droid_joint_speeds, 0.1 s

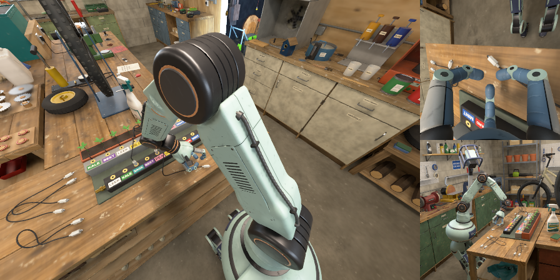R joints -17 25 114 -30 65 -22, 336 4 934, -29 -52 -80, 41 69 -60, 25, tips 0 -20 133, 17 10 132, -18 10 133. Torso joints 267. Base. Camera 35 165 1509, 50 -37 -78, -60 -80 0

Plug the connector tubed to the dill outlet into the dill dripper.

[-0.03, 0.03, -0.02, 0.02, 0.00, 0.10, 0.83, 0.000, 0.000, 0.000, 0.000, 0.000, 0.000, 0.000, 0.000, 0.000, 0.000, 0.000, 0.000, 0.00]
